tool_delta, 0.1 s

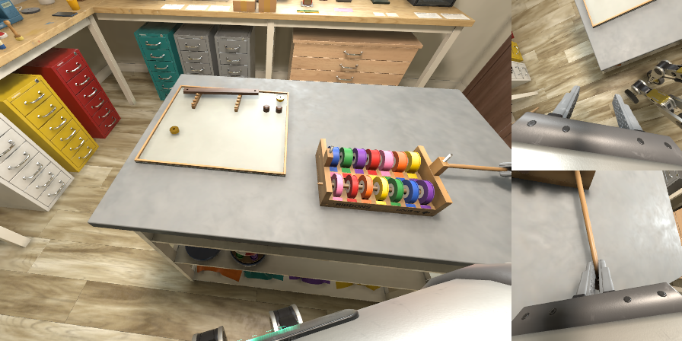R 578 383 303, -37 79 49, 9 -50 86, 9. L -389 211 132, 7 94 34, 76 17 -63, 61. Base. Head -14 52. Camera 428, 0 79 62, 100 0 0

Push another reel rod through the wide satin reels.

R532500515500501500491 L500500500 B500500500
